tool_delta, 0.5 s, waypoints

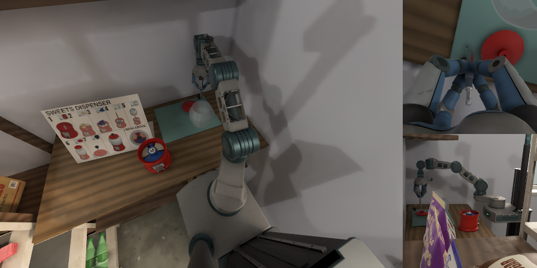R 0 562 753, 0 100 1, -100 0 9, 8, tips 0 -12 157, 10 0 157, 0 15 156, -16 0 157. Base. Camera 706, 0 83 56, 100 0 0

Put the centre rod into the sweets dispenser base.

R608575436500501443492t500513493i480500487m500481489r520500488 B500500500
